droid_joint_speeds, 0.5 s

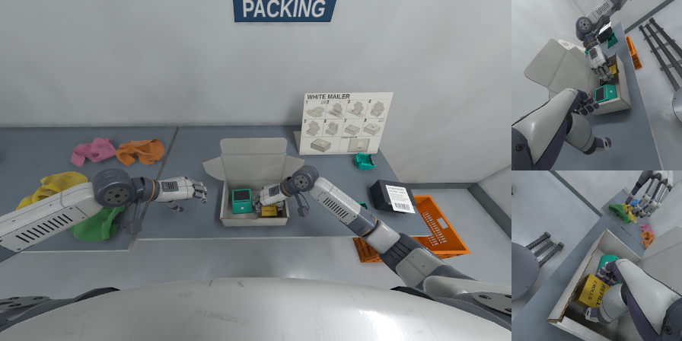R joints 24 30 -46 105 64 -72 -46, 411 -52 848, 0 0 -100, -2 100 0, 55, tips 15 12 124, 20 81 125, 4 82 125, -12 82 121, -28 78 109. L joints 12 75 -33 132 76 -44 -23, 378 212 964, 10 -5 -99, -41 91 -8, 62, tips 15 -8 124, 21 -86 125, 4 -86 125, -13 -86 121, -27 -89 109. Torso joints 782. Base. Head 0 53. Camera 124 0 1485, 60 0 -80, 0 -100 0

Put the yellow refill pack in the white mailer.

[-0.03, -0.02, -0.02, -0.08, -0.01, 0.07, -0.07, 0.41, 0.001, -0.036, 0.004, 0.001, 0.022, 0.002, -0.001, 0.014, 0.001, -0.001, 0.010, 0.001, 0.000, 0.004, 0.000, 0.00, 0.00, 0.00, 0.00, 0.00, 0.00, 0.00, 0.35, 0.000, 0.000, 0.000, 0.000, 0.000, 0.000, 0.000, 0.000, 0.000, 0.000, 0.000, 0.000, 0.000, 0.000, 0.000, 0.000, 0.000, 0.000, 0.000, 0.00, 0.00]
